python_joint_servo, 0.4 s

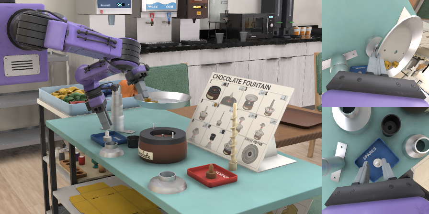R joints 76 10 71 100 -93 -102 -17, 407 10 69, 29 -18 -94, -54 -84 0, 37. L joints 90 30 68 74 -43 -52 -127, 608 63 154, 11 -53 -84, 17 -82 54, 3. Torso joints 824. Base. Camera -310 -1543 537, 51 83 -23, 85 -53 0
right.servo_j([1.324, 0.171, 1.231, 1.748, -1.617, -1.780, -0.289])
right.gripper.move(0.037)
left.servo_j([1.569, 0.516, 1.186, 1.284, -0.752, -0.904, -2.219])
left.gripper.move(0.003)
torso.move(0.824)
base.move(0.000, 0.000, 0.000)

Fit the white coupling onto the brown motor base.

right.servo_j([1.314, 0.175, 1.215, 1.756, -1.638, -1.768, -0.279])
left.servo_j([1.564, 0.528, 1.196, 1.293, -0.746, -0.895, -2.233])
left.gripper.move(0.000)
